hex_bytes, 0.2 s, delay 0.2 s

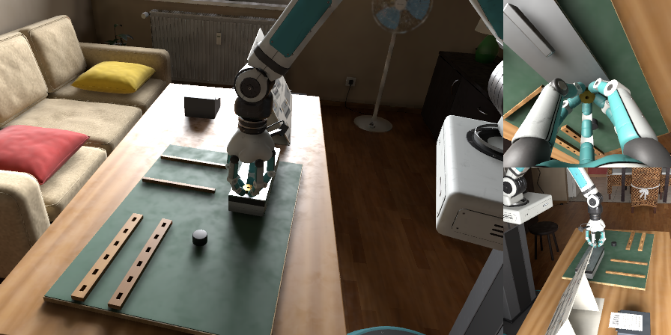R 20 510 736, 0 100 0, -21 0 -98, 21, tips 0 -18 147, 17 -6 148, 11 15 147, -11 15 147, -17 -5 146. Base. Camera 591, 3 53 85, 100 -5 0

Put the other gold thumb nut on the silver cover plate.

80080A800803800CFDF65800800800800800800800800800800800800800800800800800800
